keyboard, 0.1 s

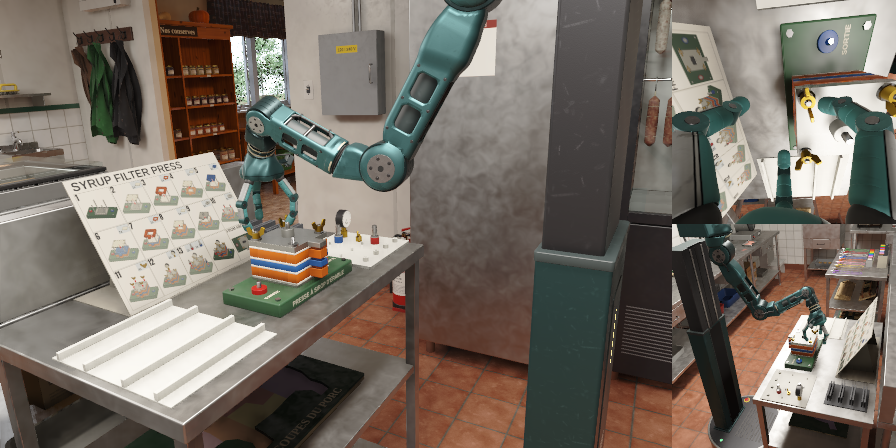R -172 301 1127, 0 100 0, 40 0 -92, 90, tips 0 -53 153, 46 26 152, -46 27 152. Base. Camera 435, -1 27 96, 100 4 0

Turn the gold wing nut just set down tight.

> x1
